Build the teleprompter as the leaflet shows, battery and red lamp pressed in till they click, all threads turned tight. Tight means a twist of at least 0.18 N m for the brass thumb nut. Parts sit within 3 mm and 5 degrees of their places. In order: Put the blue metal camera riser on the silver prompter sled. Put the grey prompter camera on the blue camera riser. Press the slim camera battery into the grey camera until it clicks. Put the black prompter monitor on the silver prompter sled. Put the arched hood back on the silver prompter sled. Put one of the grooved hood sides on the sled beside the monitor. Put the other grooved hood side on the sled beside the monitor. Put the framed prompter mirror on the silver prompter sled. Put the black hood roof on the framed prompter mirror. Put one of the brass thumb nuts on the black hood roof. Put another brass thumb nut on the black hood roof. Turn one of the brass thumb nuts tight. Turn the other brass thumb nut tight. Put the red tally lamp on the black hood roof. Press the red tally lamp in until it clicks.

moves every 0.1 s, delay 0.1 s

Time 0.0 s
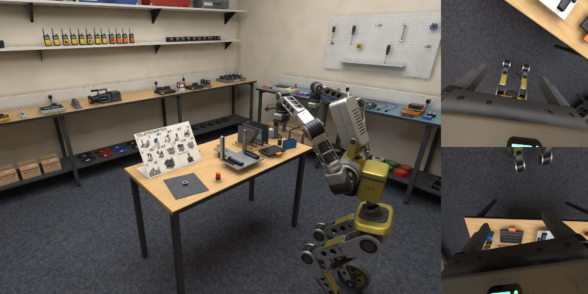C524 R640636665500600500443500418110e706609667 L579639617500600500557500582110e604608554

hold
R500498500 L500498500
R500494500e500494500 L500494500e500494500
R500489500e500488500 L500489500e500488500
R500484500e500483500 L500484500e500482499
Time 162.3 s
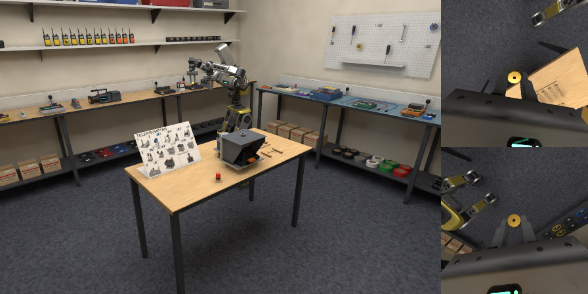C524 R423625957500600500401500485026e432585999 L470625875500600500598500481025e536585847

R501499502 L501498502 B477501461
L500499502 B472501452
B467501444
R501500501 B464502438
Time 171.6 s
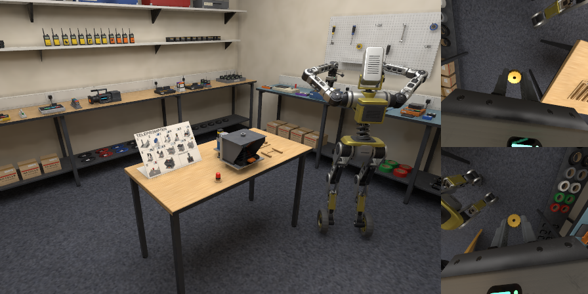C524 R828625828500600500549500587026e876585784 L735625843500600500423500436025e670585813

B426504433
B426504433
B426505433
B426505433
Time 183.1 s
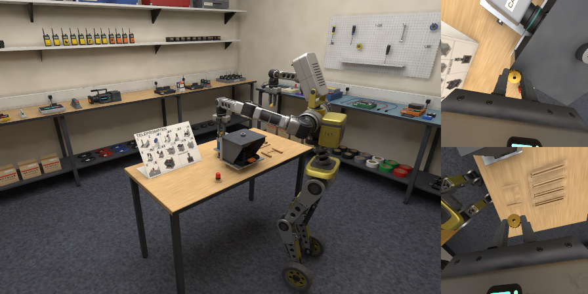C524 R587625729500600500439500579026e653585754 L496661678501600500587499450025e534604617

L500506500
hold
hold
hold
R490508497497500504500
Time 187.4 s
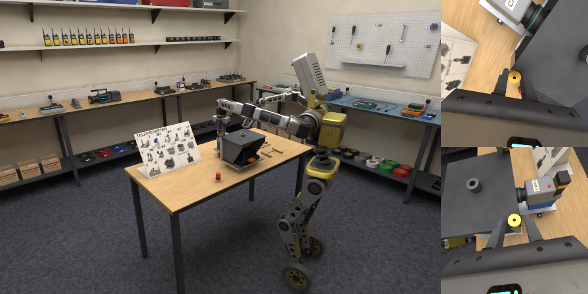C524 R538661713448573456430494571040e636615760 L496663678500600500587500450025e534604617

R500502500527469506500
R500502500529465506500e482487489
R499502499528464505500
R500501500526462503500
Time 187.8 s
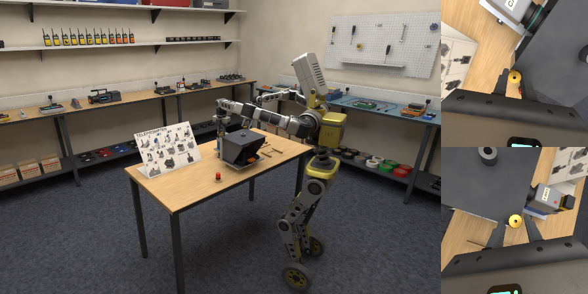C524 R538662713460585466409467525040e629611756 L496663678500600500587500450025e534604617

R500502500524461501500
R500501500522459500500
R500501500521458499500
R500501500519458498500
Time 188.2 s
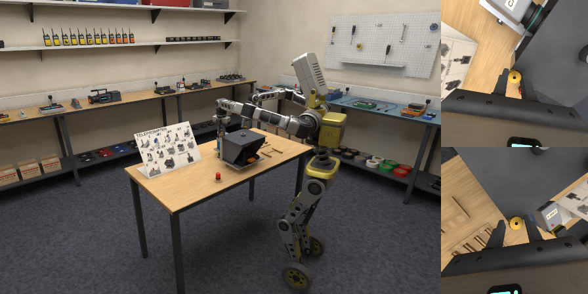C524 R538662713476595479415469457040e620609750 L496663678500600500587500450025e534604617

R500501500517458496500
R500500500515457494500
R500500500514458493500e480494478
R500500500510466493500
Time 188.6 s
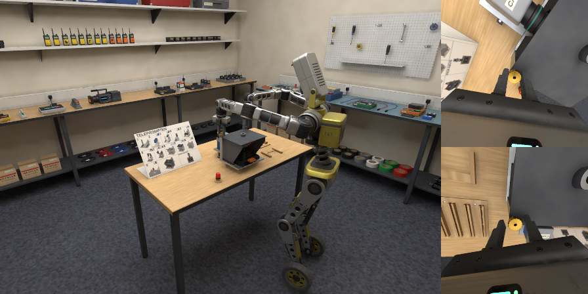C524 R538663714492599493458490410040e611607743 L496663678500600500587500450025e534604617

R500500500506476495500
R500500500503488497500
hold
hold
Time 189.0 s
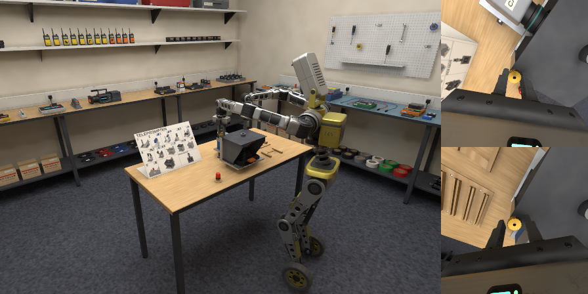C524 R538663714500600500487500401040e606606737 L496663678500600500587500450025e534604617

hold
R500501500500522500460 L500501500500520500500
R500501500500544500500 L500501500500540500500
R500500500500552501500 L500501500500548500500
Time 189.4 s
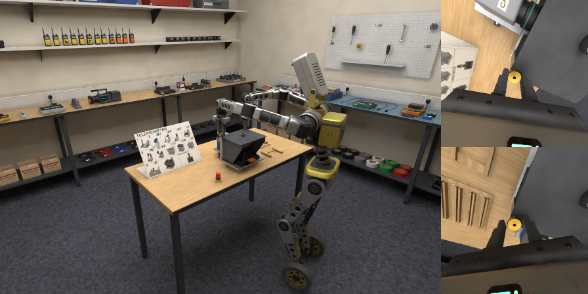C524 R538663714500600500465500406027e606606737 L496663678500600500575500434025e534605617

R499500500500553501500 L500501500500548500500
R500500500500553500500e500492497 L500501500500548500500e500501500
R500500500500553500500 L500501500500548499500
R500499500500553500500 L500501500500548499500
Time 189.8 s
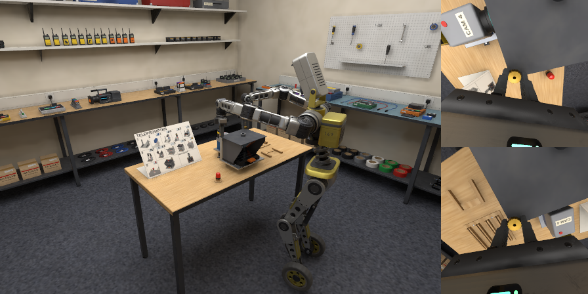C524 R538663713500600500408500460027e607604736 L496663678500600500512500401025e534606617

R500499500500552500500 L500501500501548500500
R500499500500552500500 L500501500501548500500
R500499500500553500500 L500501500500548499500
R500499500500553500500 L500501500501548499500
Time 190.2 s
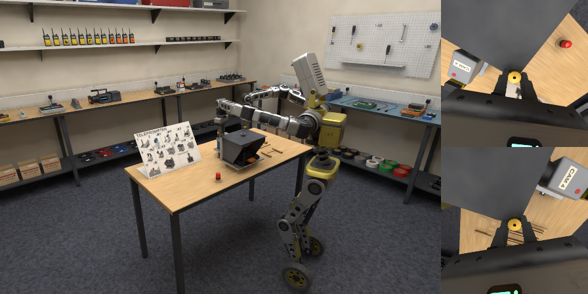C524 R538663713500600500407500537027e607602735 L496663678500600500443500417025e533607617

R500499500500553500500e500491496 L500501500501549500500
R500499500500553500500 L500501500501549500500
R500499500501553500500 L500501500501548499500
R500499500501553500500 L500501500501548499500
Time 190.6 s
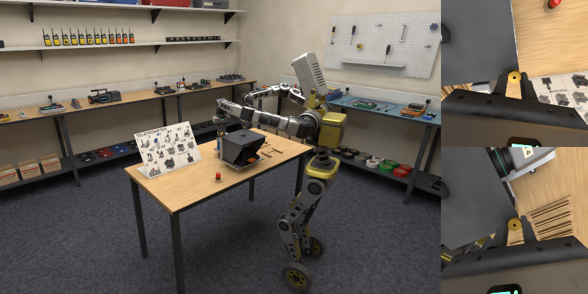C524 R538663713500600500462500592027e607599734 L496663678500600500403500476025e533608616

R500499500500553500500 L500501501501548499500
R500499500500552500500 L500500501501548499500
R500499500500552500500e502489494 L500500500501548500500
R500499500500553500500 L500500500501548500500
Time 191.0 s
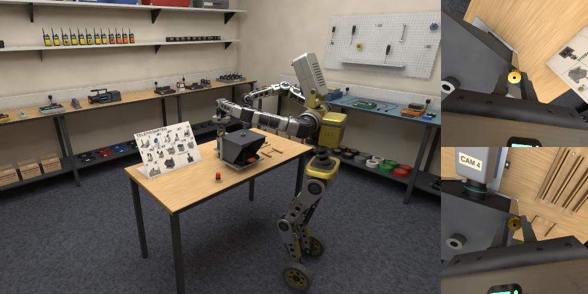C524 R538663714500600500539500592027e607597732 L496663678500600500412501547025e533610616

R500499500501553500500 L500500500500548499500
R500499500501553500500 L501500500500548499500e501499501
R500499500500553500500 L501500500501548500500
R500499500500553500500 L501500500500548500500
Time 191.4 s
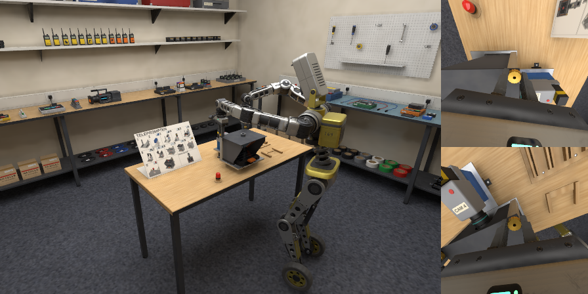C524 R538663714500600500593500536027e607593729 L496663678500600500465500594025e533610616

R500499500500552500500e500496497 L501500500500548499500
R500499500500552500500e500499499 L501500500500548499500
R500499500500553500500e500501501 L501500500500548499500
R500499500500553500500 L501500500500548499500
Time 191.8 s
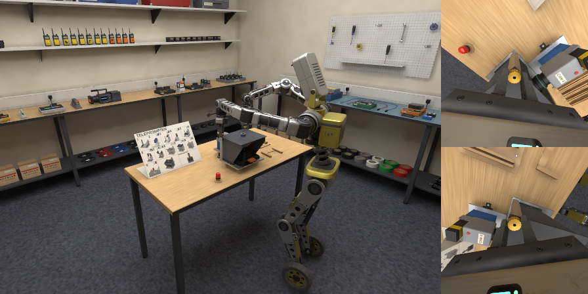C524 R538663714500600500591500459027e607591728 L496663678500600500536500593025e533611616

R500499500500549500500 L501500500500545500500
R500499500501531500500 L501500500501528499500
L501500500500510499500
R499499500500502500500
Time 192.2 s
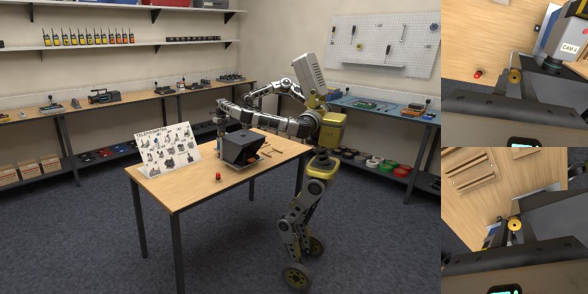C524 R538663714500600500555500416027e607589727 L496663678501600500577500563025e532611616

hold
hold
R500499500500477500510 L501500500500477500512
R500499500500454500500 L501500500500453500500
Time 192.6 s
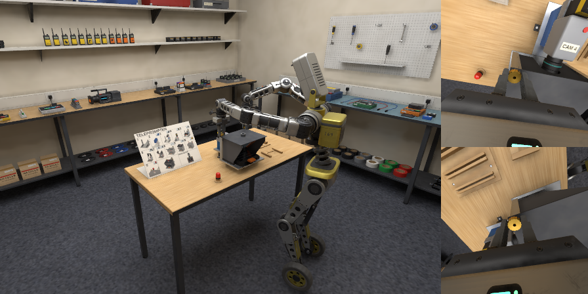C524 R538663714500600500557500418027e607589727 L496663678500600500575500566025e532611616

R500499500500445500500 L500500500500444500500
R500500500500445500500 L499500499500444500500
R500501500500445500500 L499500500500445500500
R500500500500445500500 L500500500500445500500e500496501
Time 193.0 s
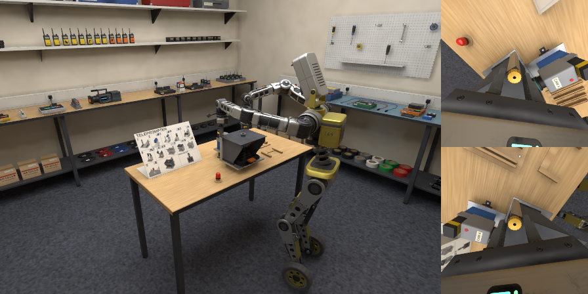C524 R538662714500600500599500485037e607593730 L496663678500600500502500600037e532611616

R500500500500446500500 L500500500499445500500
R500500500500446500500 L500499500499445500500
R500501500500445500500 L500500500500444500500
R500500500500445500500 L500500500500444500500
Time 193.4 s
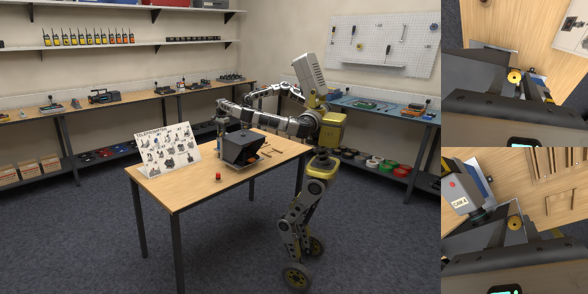C524 R538663714500600500578500563037e607597733 L496663678501600499428501569037e533610617

R500500500500446500500 L500500500500445500500
R500500500500446500500 L500500500500445500500
R500501500500445500500e499504501 L500500500499445500500e502494500
R500500500500445500500 L500500500499445500500
